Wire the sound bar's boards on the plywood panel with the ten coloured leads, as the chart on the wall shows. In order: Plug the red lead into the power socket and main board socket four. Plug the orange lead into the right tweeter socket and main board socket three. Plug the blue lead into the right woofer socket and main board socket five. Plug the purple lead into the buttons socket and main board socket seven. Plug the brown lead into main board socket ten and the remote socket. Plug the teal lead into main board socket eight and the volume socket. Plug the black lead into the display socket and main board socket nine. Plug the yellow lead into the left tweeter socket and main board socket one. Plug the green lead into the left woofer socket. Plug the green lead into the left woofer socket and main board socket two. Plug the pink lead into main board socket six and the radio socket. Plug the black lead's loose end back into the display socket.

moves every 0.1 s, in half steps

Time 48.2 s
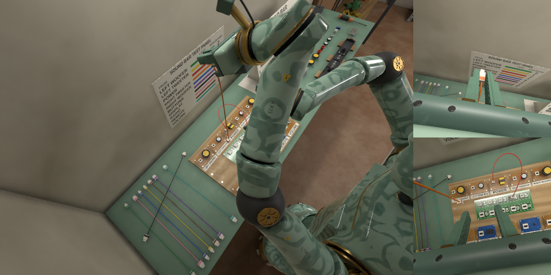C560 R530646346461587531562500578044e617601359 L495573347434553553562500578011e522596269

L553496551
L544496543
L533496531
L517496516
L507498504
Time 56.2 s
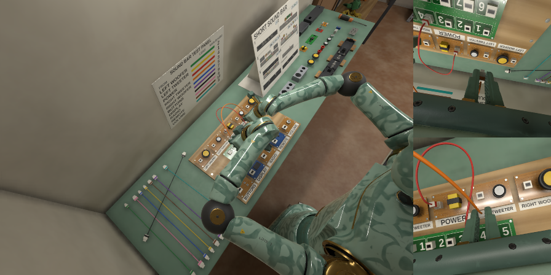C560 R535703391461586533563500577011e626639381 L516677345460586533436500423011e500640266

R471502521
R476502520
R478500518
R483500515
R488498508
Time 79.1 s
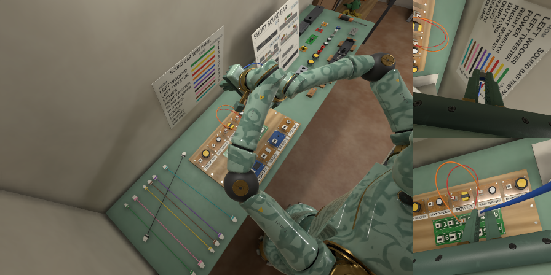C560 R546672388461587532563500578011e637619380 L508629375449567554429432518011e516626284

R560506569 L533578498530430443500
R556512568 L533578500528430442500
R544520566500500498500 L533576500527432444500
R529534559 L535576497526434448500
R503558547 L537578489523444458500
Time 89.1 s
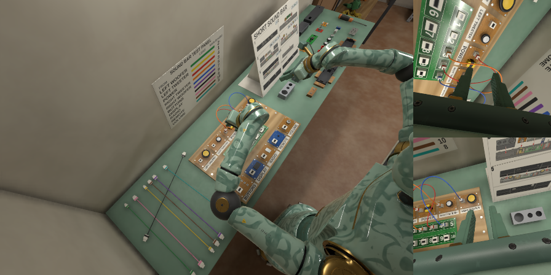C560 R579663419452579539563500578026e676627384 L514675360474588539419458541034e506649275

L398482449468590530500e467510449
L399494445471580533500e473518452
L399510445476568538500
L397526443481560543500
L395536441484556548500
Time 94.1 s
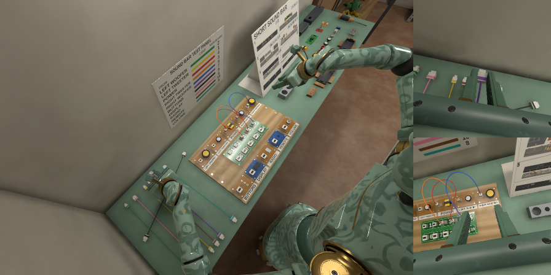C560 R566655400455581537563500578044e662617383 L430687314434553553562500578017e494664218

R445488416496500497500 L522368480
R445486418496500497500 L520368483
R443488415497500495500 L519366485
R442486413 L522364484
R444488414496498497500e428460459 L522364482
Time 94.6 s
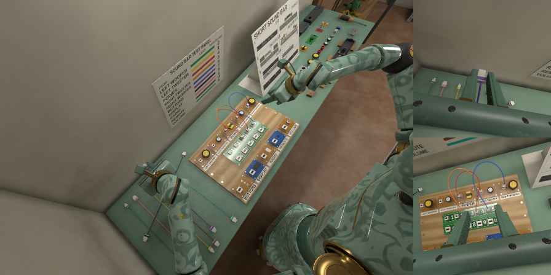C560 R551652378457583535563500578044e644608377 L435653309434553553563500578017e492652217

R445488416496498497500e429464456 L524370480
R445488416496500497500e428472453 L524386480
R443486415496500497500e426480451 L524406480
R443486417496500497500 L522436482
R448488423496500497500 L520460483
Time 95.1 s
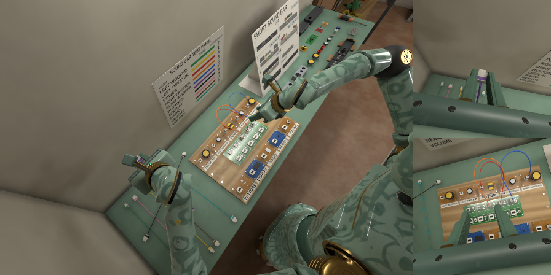C560 R535649356460586532563500578044e625601364 L442626304434553553563500578017e491643220

R463490442 L520476483
R477494463 L520482483
R491496482500498500500 L521482486
L521484486
R500500500 L521482486
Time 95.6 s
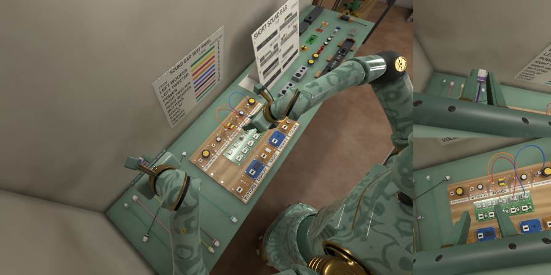C560 R530648348461587532563500578044e618600357 L447621300434553553563500578017e492640217

L519476485
L518462489
L519442498
L526418515
L536398534
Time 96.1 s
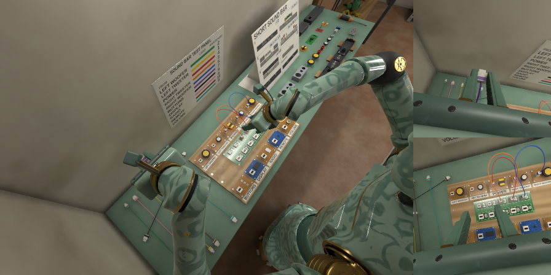C560 R529648348461586532562500578044e618600358 L452609299434553553563500578017e492634222

R502498500 L546388548
L552386555
L556394558
L559402563
L569426575
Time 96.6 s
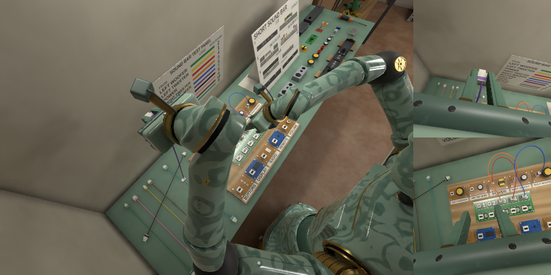C560 R529648348461586532562500578044e618600358 L465581313434553553563500578017e500612244

L582450590
L593472600
L594486600
L586494590
L576496578
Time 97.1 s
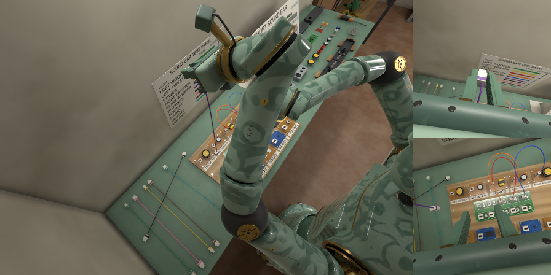C560 R529648348461587531563500578044e618600358 L487574338434553553562500578017e514601264

L566494568
L557494560
L553494553
L548494548
L536496536
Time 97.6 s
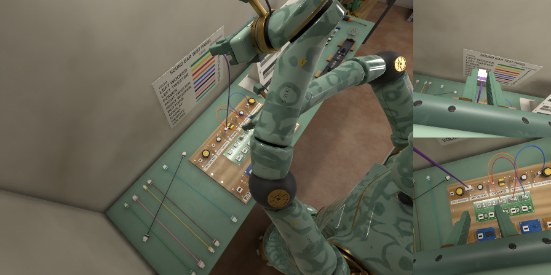C560 R529648348461586532562500578044e618600358 L502573354434553553563500578017e529597277

L524498523
L512498511
hold
hold
hold
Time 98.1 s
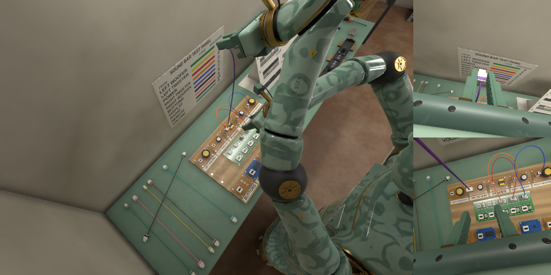C560 R529648348461586531562500578044e618600358 L505573358434553553563500578017e533596279

hold
hold
hold
hold
hold
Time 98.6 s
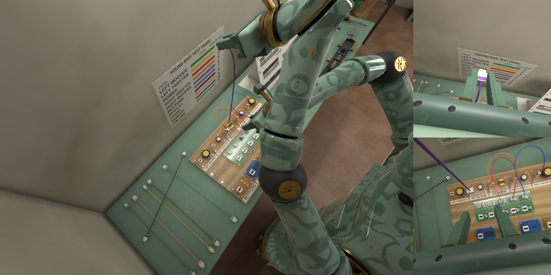C560 R529648348461586531562500578044e618600358 L505573358434553553563500578017e533596279

hold
hold
hold
hold
hold
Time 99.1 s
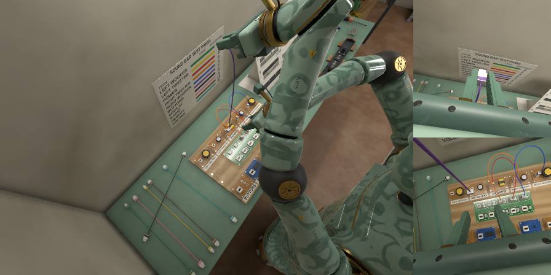C560 R529648348461586531562500578044e618600358 L505573358434553553563500578017e533596279

hold
R492510498
R482522498502500502500
R467542500503500505500
R455556501505500507500
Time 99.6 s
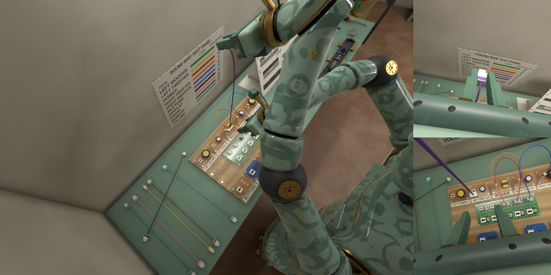C560 R524654348459585533563500578044e614602357 L505573357434553553563500578017e533596279

R450562504
R453556509503500505500
R462542515
R472528517
R483514513
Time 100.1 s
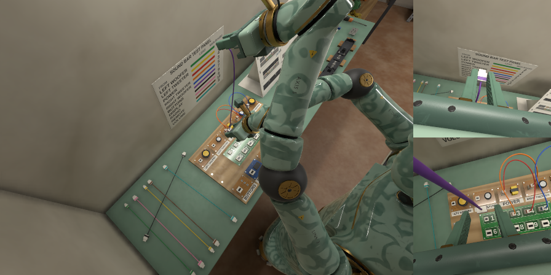C560 R514666351457584534563500578044e606612356 L505573358434553553563500578017e533596279

R493504505
R498500502
hold
hold
R502498498500500500460
R502498498500500500460
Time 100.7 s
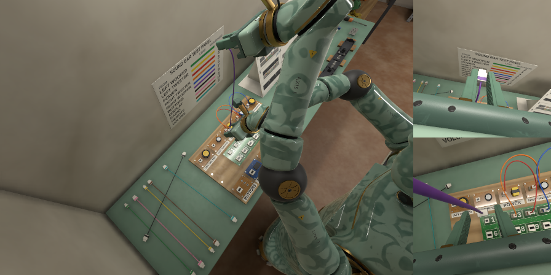C560 R513667352457584534563500578044e605613356 L505573358434553553563500578017e533596279

R502498500500500500460
R500498500500500500483
hold
hold
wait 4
R502492498e502498500 L503490496e502492498
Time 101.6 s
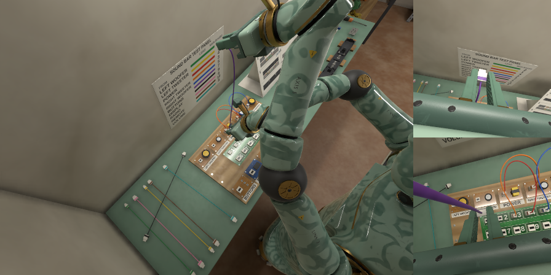C560 R513667352457584534563500578017e605614356 L505573358434553553563500578017e533596279

R503476496502500502500e504498503 L505474495e512484502
R505456497e504492501 L507456493502500500500e521474506
R505448497e505488497 L507448495e531466508
R502446498e502486492 L502446498e540458506
R500452500e500490492 L500452502e540456506
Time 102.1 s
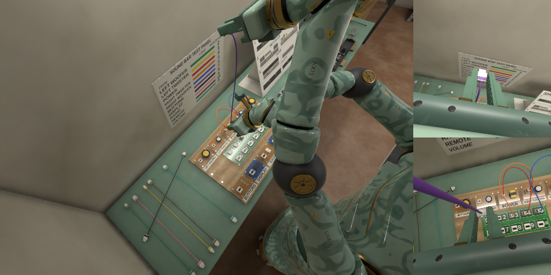C560 R514656351457583535563500578017e606611356 L506562356434553554563499578017e540588280

R498464502e500494492 L497464504e527466505
R498482502500500500500e497504495 L497482506e511482508
R498498502e496514499 L495498505e500498510
Le499502506
hold
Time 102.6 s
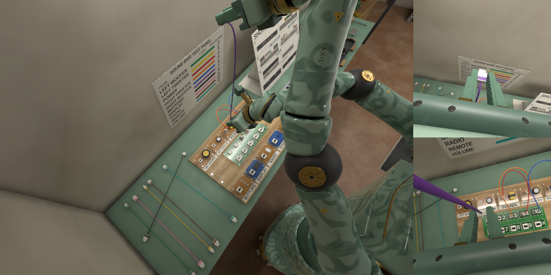C560 R513652352457583535563500578017e606612355 L505558358434553553563499578017e543584282

hold
L503496496500500500500
hold
L502498498
hold
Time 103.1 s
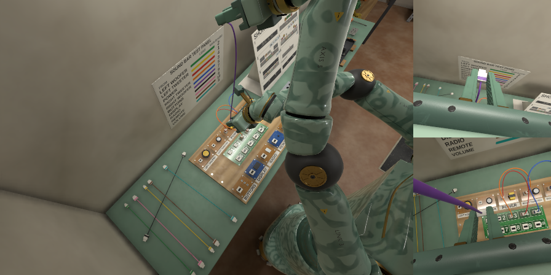C560 R513652352457583535563500578017e606612355 L505558358434553553563500578017e544584281

R502498498 L503498496
L499512494505494495500
L496534491513484486500
R506504499 L493566484524470472500
R512510500498500498500 L489594475535458458500
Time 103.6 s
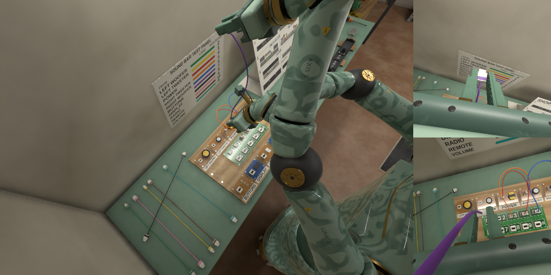C560 R514652352457583535563500578017e606612355 L505564356433554551553486584017e537592283

R520518500 L488614469545448450500
R525522499 L487620465547444448500
R527520497 L486606469542448453500e459594500
R523516498 L489584475532458461500e442544464
R517514497498502498500 L491572476525466466500e435518446
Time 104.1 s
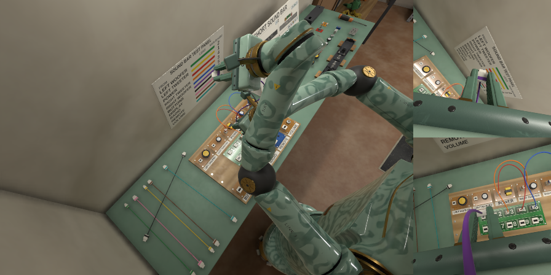C560 R520657352457584534563500578017e610613360 L501591349436562546501441581017e523617284

R519518498 L492578476527466465500e434514440
R524522501 L489596473537456458500e428516423
R528524501500500498500 L488614467545444450500e425512406
R531526498498500498500 L490616459547436446500e434502399
R531528498 L494610456545430448500
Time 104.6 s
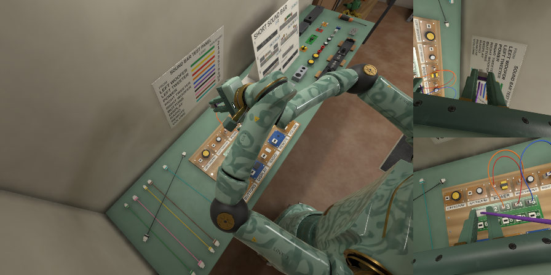C560 R526663352459585534563500578017e614615364 L498617341442569543447428545017e505621264

R531526500 L499602455543428449500
R531526500498500498500 L501600455540428451500
R531526500 L499598455540426451500
R531528498 L501598453540426451500
R529532500500500498500 L503596454540426453500
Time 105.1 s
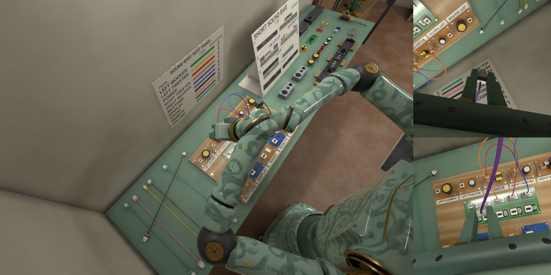C560 R534671352460586533563500578017e619618368 L498644330449578536414457472017e498628249

R522534500 L507594453537430456500e486548446
R514532501 L518592451530444463500e492558449
R508526500 L532586451521460474500e495554452
R504512499 L549584448513474484500e498542459
L560582444506482491500e501536465
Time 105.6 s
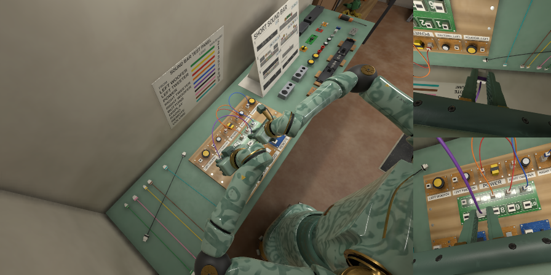C560 R537678352460586533563499578017e620621370 L504668317457583535430493429017e496641235

L564582443504486493500
L564582445504488493500
L561582449504490493500
L552578455503492494500
L544574462
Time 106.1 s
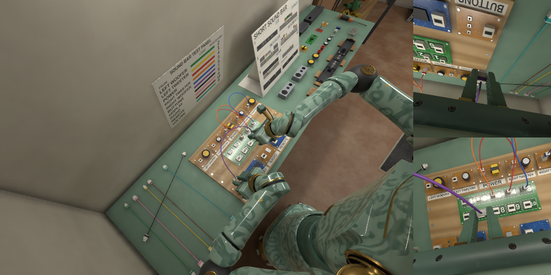C560 R537678352461586533563499578017e620621370 L519690304458584534437500422017e498651229

L534566472
L522552482
L514538489
L510524492
L505512495
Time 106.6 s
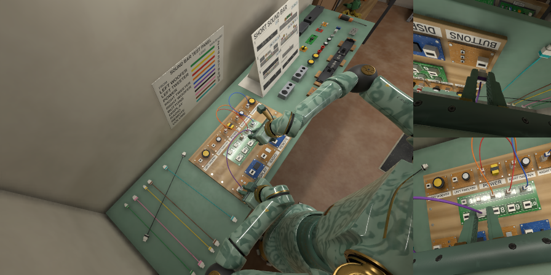C560 R537678352461586533563499578017e620621370 L525703299458584533437500422017e501659226

L502504498
hold
hold
L500502502500498500500
L497504506
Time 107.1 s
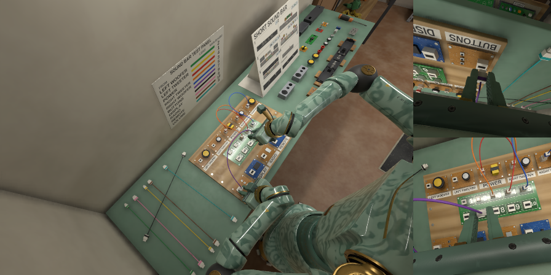C560 R537678352460586533563499578017e620621370 L525704299458584533438500422017e501659226

L497510506
L497514504
L498516502
L498516502502500500500
L500520502
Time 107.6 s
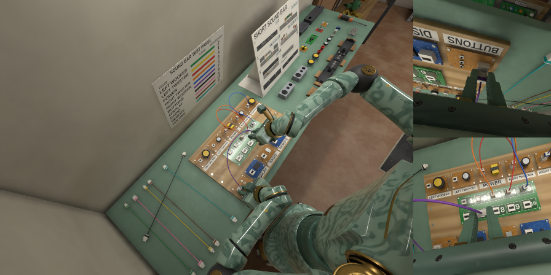C560 R537678352460586533563499578017e620621370 L524706300457584534438500421017e501661226

R500502500 L498526502
hold
L498520500
L500506500
L500500498
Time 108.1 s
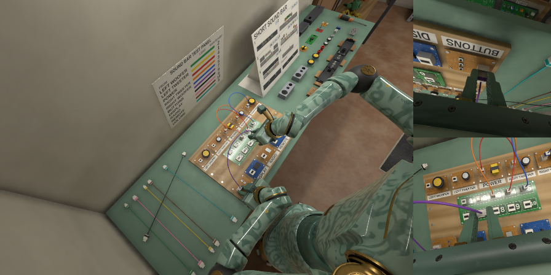C560 R537678352460586533563499578017e620621370 L524708300457584534438501422017e502662225

hold
hold
hold
hold
L500500498498500500515
